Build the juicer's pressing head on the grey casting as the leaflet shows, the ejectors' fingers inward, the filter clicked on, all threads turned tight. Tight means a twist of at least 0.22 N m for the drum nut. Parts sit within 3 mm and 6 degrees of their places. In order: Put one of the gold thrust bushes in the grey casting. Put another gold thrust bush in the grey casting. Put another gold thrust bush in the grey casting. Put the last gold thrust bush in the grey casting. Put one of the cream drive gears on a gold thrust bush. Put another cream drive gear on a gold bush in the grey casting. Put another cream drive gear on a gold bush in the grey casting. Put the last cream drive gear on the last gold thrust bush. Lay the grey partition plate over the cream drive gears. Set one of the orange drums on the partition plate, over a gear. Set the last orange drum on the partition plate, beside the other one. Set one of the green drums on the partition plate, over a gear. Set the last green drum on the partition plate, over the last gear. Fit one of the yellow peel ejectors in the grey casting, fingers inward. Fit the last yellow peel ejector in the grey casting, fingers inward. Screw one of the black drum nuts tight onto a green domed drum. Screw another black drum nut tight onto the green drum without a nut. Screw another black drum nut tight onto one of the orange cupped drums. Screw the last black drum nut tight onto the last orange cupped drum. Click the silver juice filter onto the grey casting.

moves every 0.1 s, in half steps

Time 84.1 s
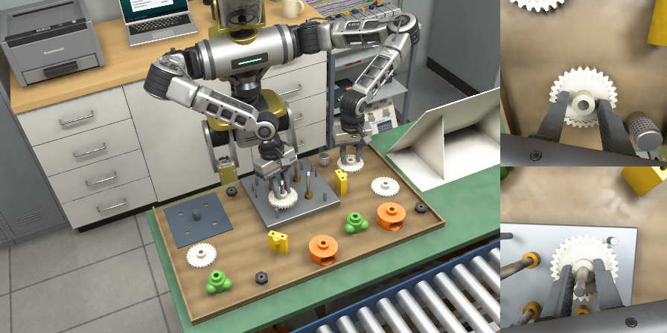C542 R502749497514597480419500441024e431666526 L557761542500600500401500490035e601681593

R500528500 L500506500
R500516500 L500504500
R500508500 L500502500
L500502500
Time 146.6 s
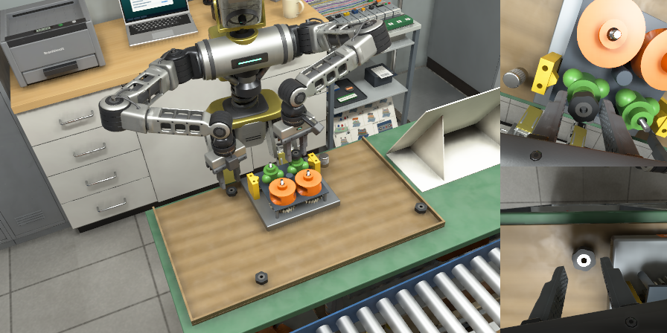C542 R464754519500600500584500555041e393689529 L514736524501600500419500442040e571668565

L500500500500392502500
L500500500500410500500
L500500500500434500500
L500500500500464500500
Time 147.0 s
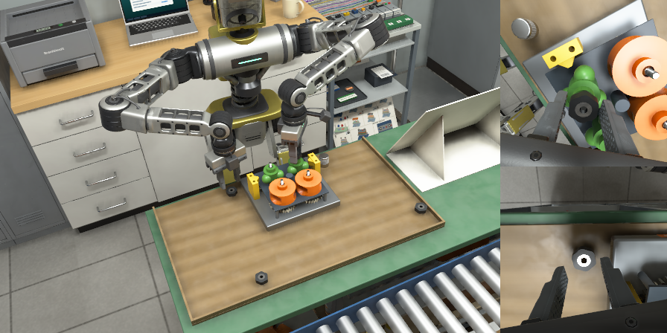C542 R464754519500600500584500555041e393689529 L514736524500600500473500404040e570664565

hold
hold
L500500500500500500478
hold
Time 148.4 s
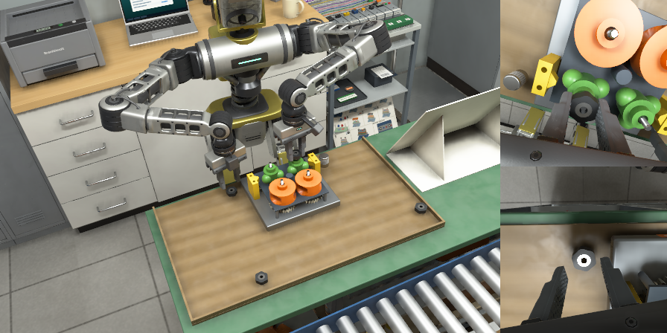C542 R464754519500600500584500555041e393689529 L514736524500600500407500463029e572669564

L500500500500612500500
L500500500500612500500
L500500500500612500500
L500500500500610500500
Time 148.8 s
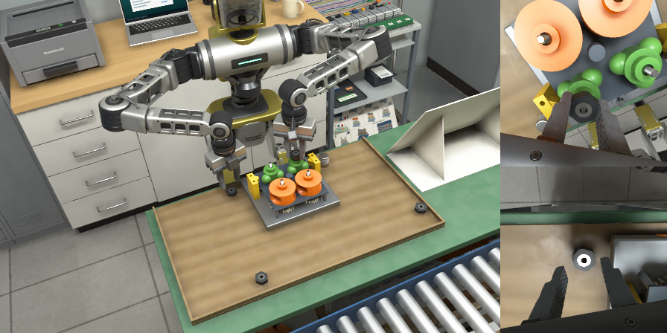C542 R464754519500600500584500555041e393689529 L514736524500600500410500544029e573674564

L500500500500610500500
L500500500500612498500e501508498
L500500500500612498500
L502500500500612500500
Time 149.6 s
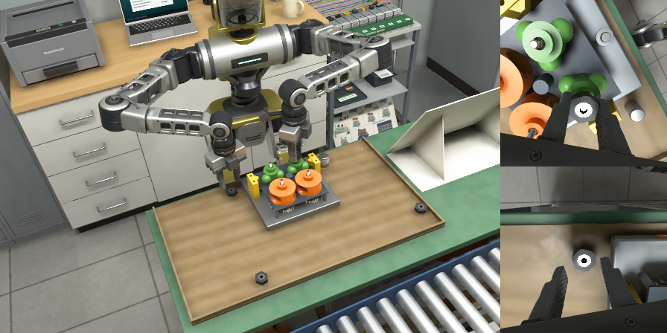C542 R464754519500600500584500555041e393689529 L514736524500600500553500585029e574680562

L502500500500610498500
L502500500500610500500
L500500500500612500500
L500500500500612500500
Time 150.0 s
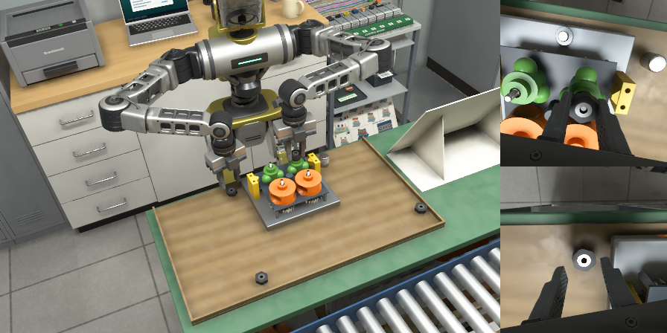C542 R464754519500600500584500555041e393689529 L514736524500600500598500518029e575683562

L500500500500612500500e500502500
L500500500500608500500
L500500500500590500500
L500500500500568500500
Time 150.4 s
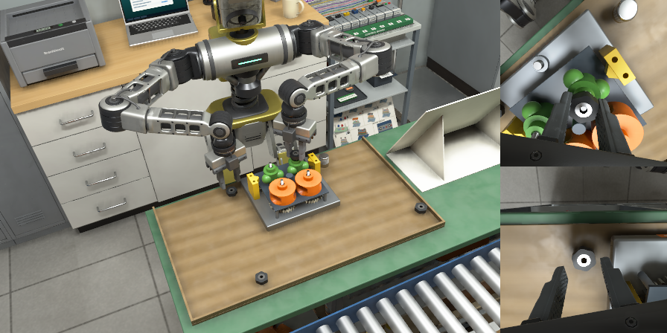C542 R464754519500600500584500555041e393689529 L514737524500600500583500444029e575684562

L500500500500538500500
L500500500500514500511
hold
hold
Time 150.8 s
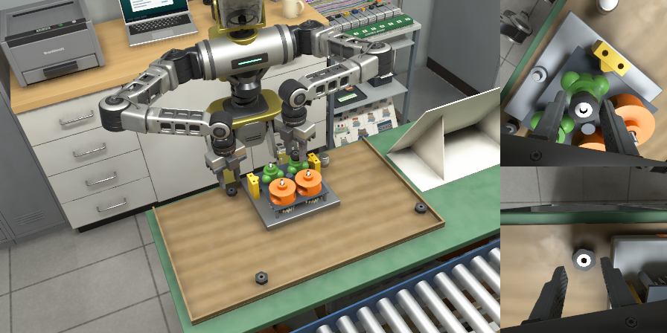C542 R464754519500600500584500555041e393689529 L514736524500600500572500431040e575684562

hold
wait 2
R500512500 L500500500500452500500
R501524498 L500500500500406500500
R501528498 L500500500500390500500
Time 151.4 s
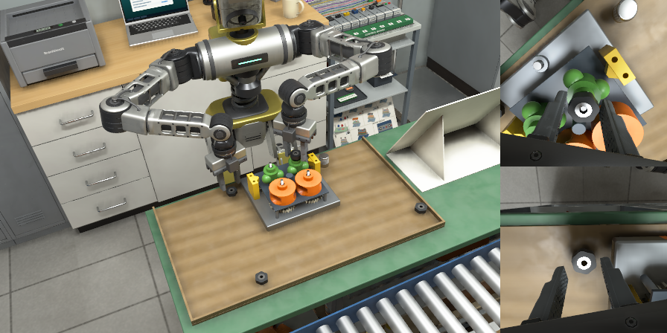C542 R464757519499600500584500555041e393690528 L514737524500600500591500459040e575684562

R502524500500500498500 L500500500500390500500e500488502
R500520500 L500500500498388500500
R500518500 L500500500498388500500
R500516500 L500500500500388500500
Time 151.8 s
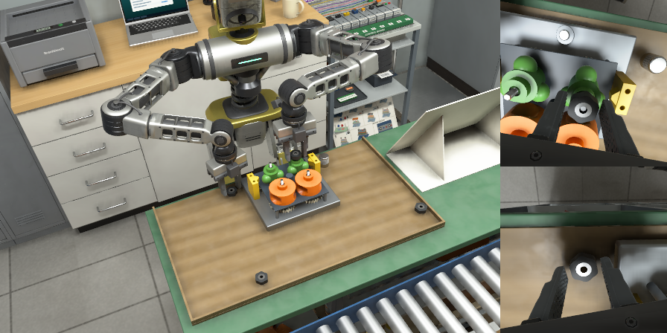C542 R464761519500600500584500555041e394692528 L514737524500600500592500540040e575682562

R500514500 L500498500500390500500e496486501
R500510500 L500500500500390500500
R500508500 L500500500500388502500
L500500500500388502500e499482504
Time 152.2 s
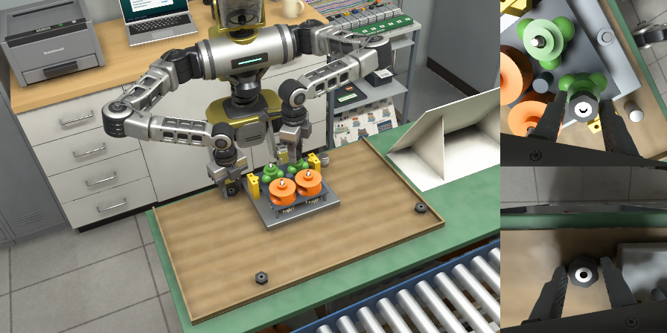C542 R464764519500600500584500555041e394694528 L514736524500600500532500595040e574679563

R500502500 L500500500500388500500
R500502500 L498498500500388500500
L500500500500390500500
R500500500 L500500498498390500500
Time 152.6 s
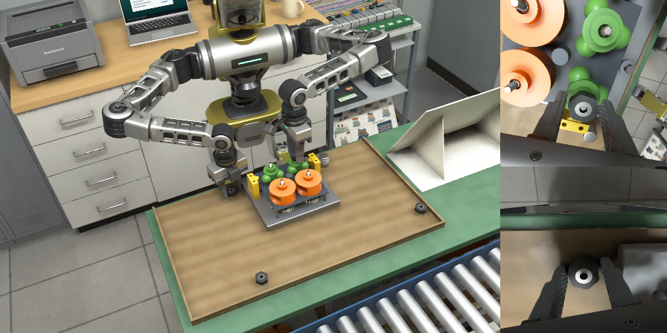C542 R464764519500600500584500555041e394694528 L514736524500600500451500587040e574676563

L500500500500388500500
L500500500500388500500
L500500500500388500500e493476504
L500500500500390500500
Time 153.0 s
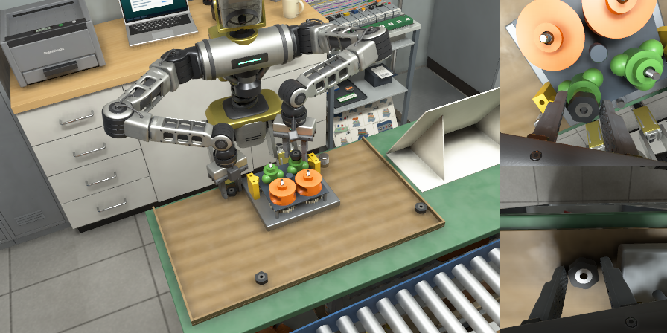C542 R464764519500600500584500555041e394694528 L514737524500600500402500522040e573672564

L500500500500390500500
L500500500500388500500
L500500500500388500500
L500500500500388500500
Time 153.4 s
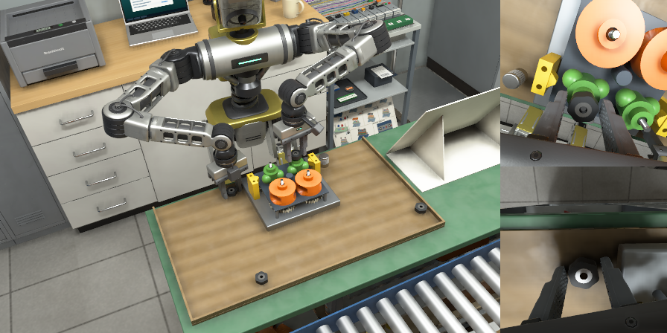C542 R464764519500600500584500555041e394694528 L514737524500600500418500442040e572669565

L500500500500392500500
L500500500500412500500
L500500500500436500500
L500500500500464500500
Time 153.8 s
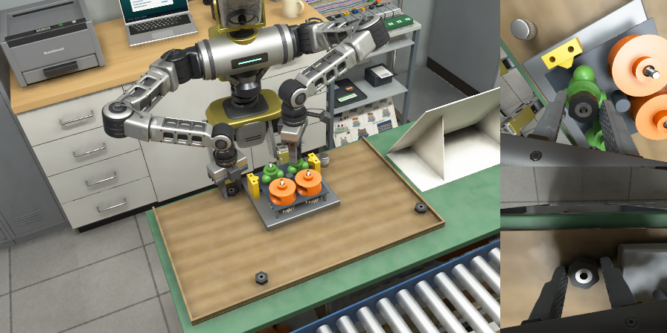C542 R464764519500600500584500555041e394694528 L514737524500600500471500404040e570666565

hold
hold
R500500500500500500477 L500500500500500500478
hold
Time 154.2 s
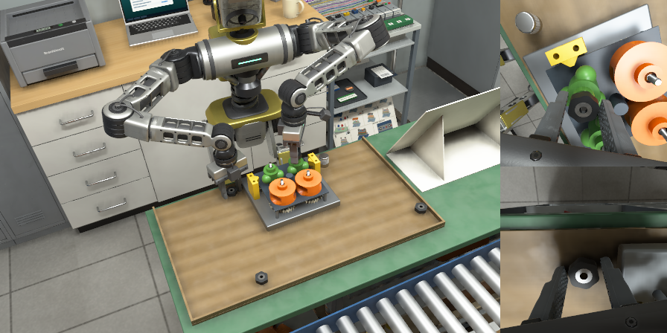C542 R464764519500600500584500555036e394694528 L514737524500600500477500403029e570665565

hold
hold
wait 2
L500500500500546500500e502502500
L500500500500594500500
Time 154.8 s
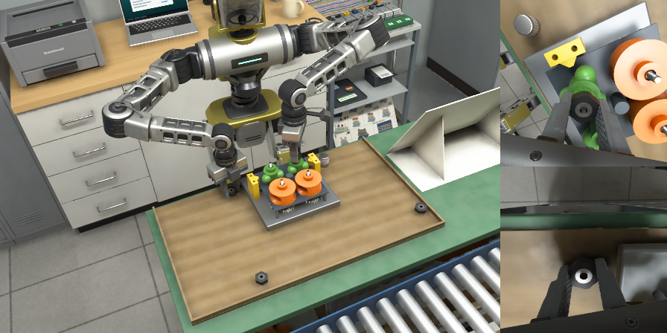C542 R464764519500600500584500555029e394694528 L514737524500600500464500407029e570666565

L500500500500610500500
L500500500500610500500
L500500500500612500500
L500500500500612500500
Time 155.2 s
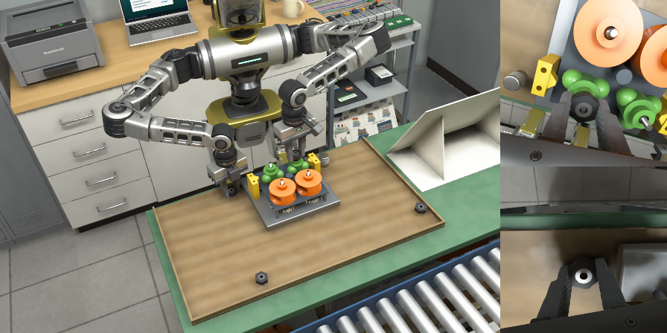C542 R464764519500600500584500555029e394694528 L514737524500600500407500464029e572670564

L500500500500612500500
L500500500500612500500e504512499
L500500500500612500500
L500500500500612500500
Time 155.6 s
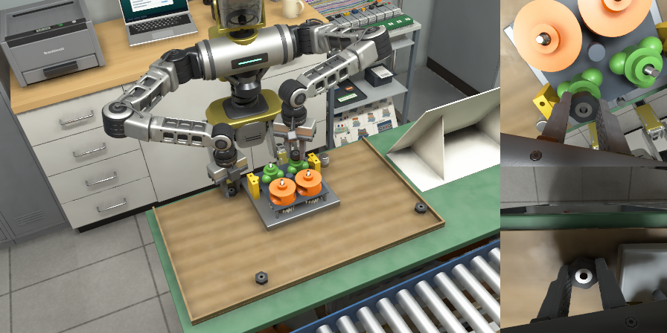C542 R464764519500600500584500555029e394694528 L514737524500600500411500545029e573674564

L500500500500612500500
L500500500500610500500
L500500500500610500500
L500500500500612500500e501510498
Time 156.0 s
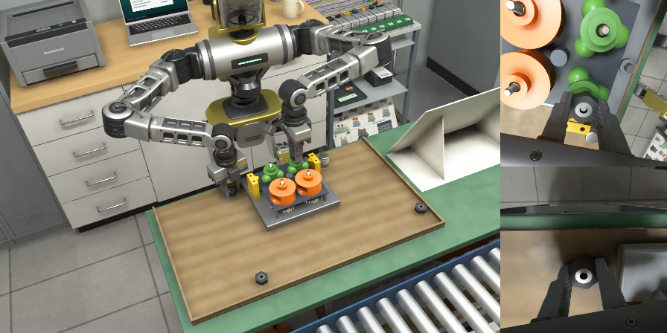C542 R464764519500600500584500555029e394694528 L514737524500600500473500596029e574678563

L500500500500612500500
L500500500500612500500
L500500500500612500500
L500500500500612500500e502506500
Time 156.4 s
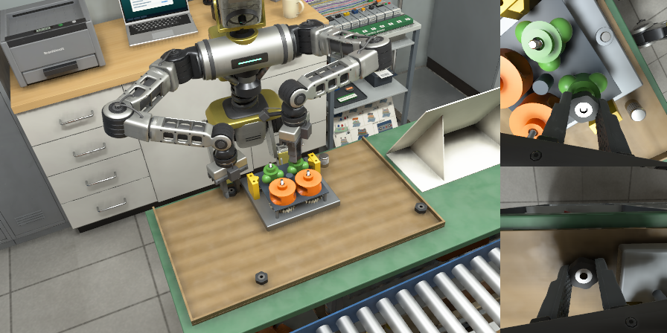C542 R464764519500600500584500555029e394694528 L514737524500600500554500584029e574681562

L500500500500612500500
L500500500500606500500
L500500500500580500500
L500500500500554500500
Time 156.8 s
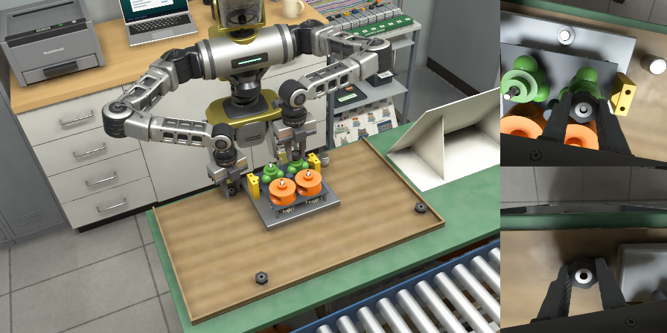C542 R464764519500600500584500555029e394694528 L514737524500600500596500527029e575682562

L500500500500542500500
L500500500500540500500
L500500500500540500500
L500500500500538500500
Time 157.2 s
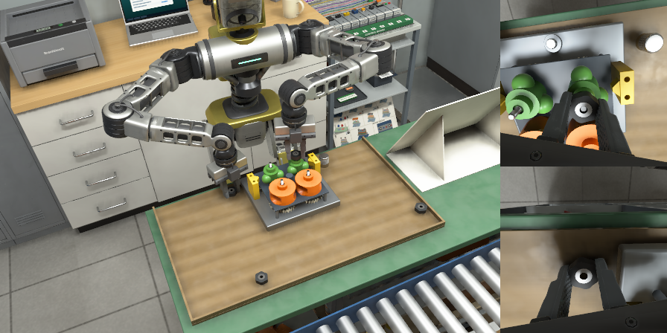C542 R464764519500600500584500555029e394694528 L514737524500600500600500497029e575683562

L500500500500526500500
hold
hold
L500500500500504500512
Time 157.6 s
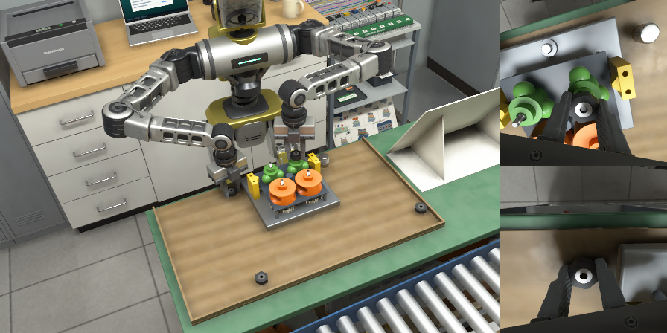C542 R464764519500600500584500555029e394694528 L514737524500600500599500487029e575684562

hold
hold
hold
hold
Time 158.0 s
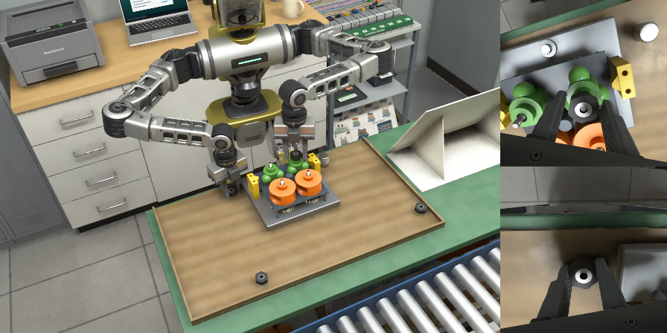C542 R464764519500600500584500555029e394694528 L514737524500600500599500486041e575684562

hold
L500474500
L502448500500498500500
L509440496500484500500
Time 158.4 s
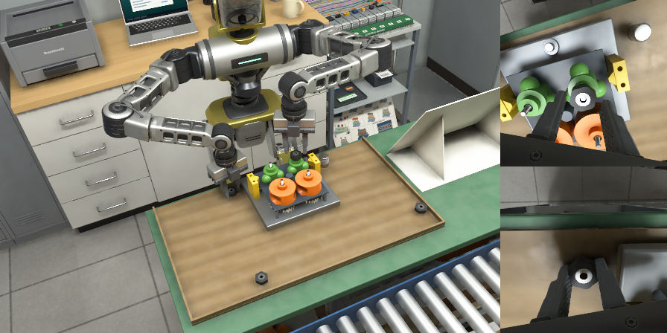C542 R464764519500600500584500555029e394694528 L514730523500600500599500488041e574681562

R500496500 L519450493502468500500
R502472500 L534464487502446500500e510474514
R506440499 L545478482504426501500e515480517
R520408499500504500500 L550488479504414501500
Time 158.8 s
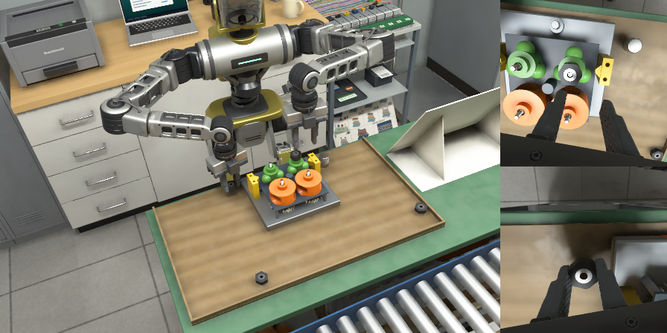C542 R465755519501600500584500554029e394691528 L522723520499600502595500533041e576676565

R538390496500508502500 L552498479504410501500
R563390494500512502500 L554504478503410503500
R583402495500516500500 L554508478503410503500
R597422494500520500500e595452482 L554512476503408503500
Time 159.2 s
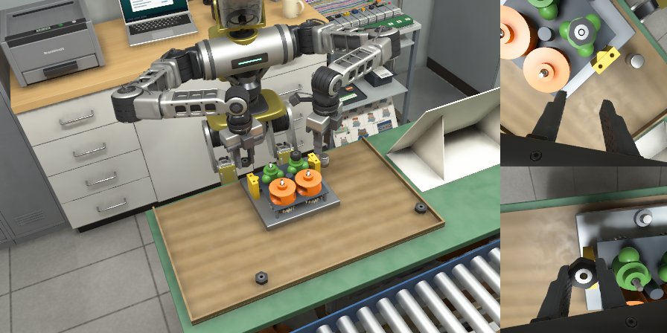C542 R480733518500600500589500545029e405681525 L533724516495600503553500585041e581676569

R599444491500520500500 L552514477501408504500
R579474494500516500500 L554514478501410504500
R551496497500510500500 L554516478501410504500e522502521
R522504497500504498500 L552516477499410504500e520498522
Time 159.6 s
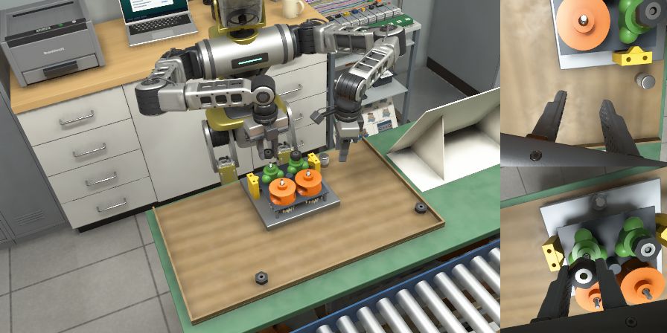C542 R495728516499600500593501536029e423676523 L545727511491600499487499599041e586678573

L552518477497410503500
L552520479497410503500
R500500500 L554522478497408505500
L554522476497408503500
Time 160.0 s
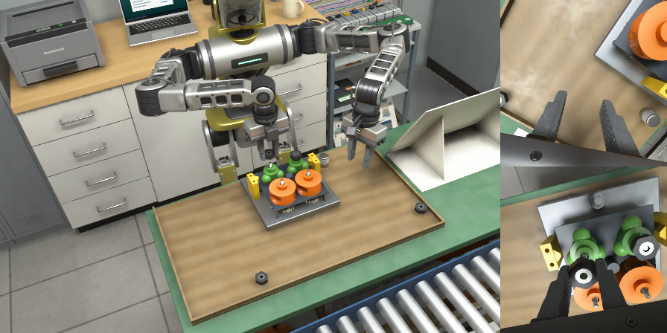C542 R495728516500600500593500536029e423676523 L557731506491599491427500568041e590679577

L554522476497410503500
L552522479496410501500
L554524478494410501500
L554526478494410500500e500500500
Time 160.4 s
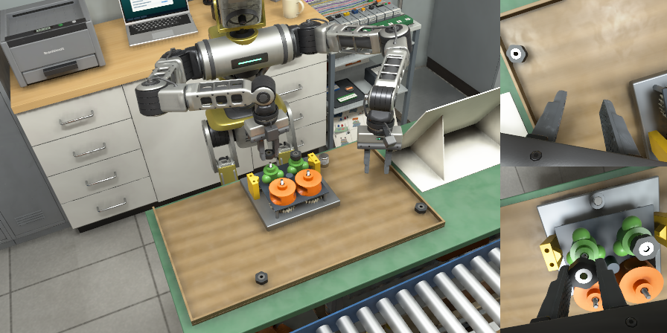C542 R495728516500600500593500536029e423676523 L569737501499599484400500507041e591680578

L552526479496410499500e494498493
L550524479496412499500
L552526479496412499500
L552528479495412497500
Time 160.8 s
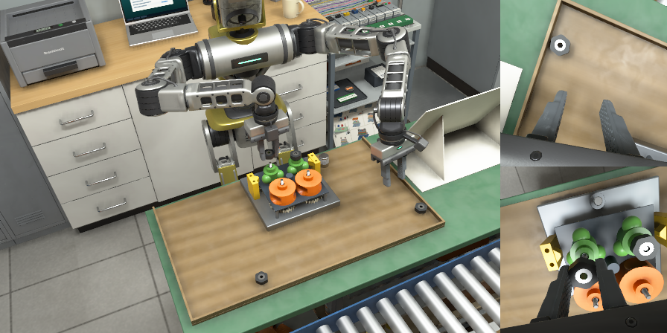C542 R495728516500600500593500536029e423676523 L580742496511598485418500443041e590681575

L550528479497414497500
L550528479497414497500
L551530481497416495500
L547530482497422495500
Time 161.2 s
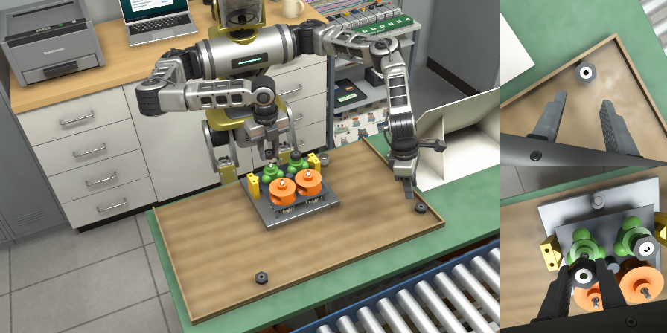C542 R495728516500600500593500536029e423676523 L591749492521597493468500405041e583685568

L541528483499428496500
L530526488500446498500
L518520491500466498500
L509510496500484498500
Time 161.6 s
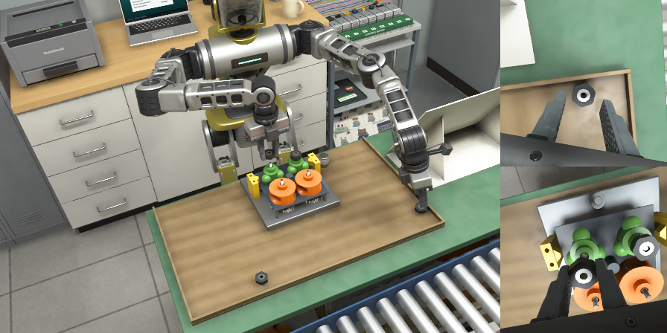C542 R495728516500600500593500536029e423676523 L597754489524597501503500400041e573692560

hold
L500500500
hold
hold
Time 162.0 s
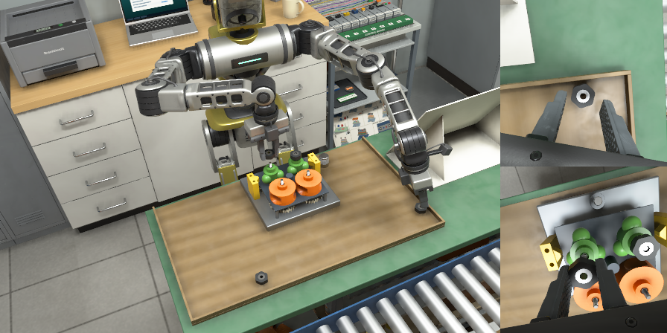C542 R495728516500600500593500536029e423676523 L597754489524597501503500400041e573692560

R500512500
R500524502
R500528502
R502526500
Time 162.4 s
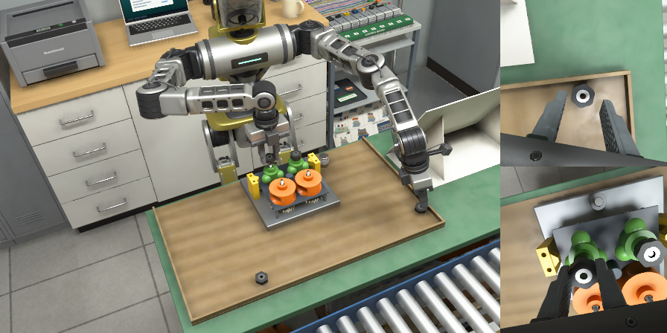C542 R495732516500600500593500536029e423678522 L597754489524597501503500400041e573692560

R500522500
R500516500
R500510500
R500506500
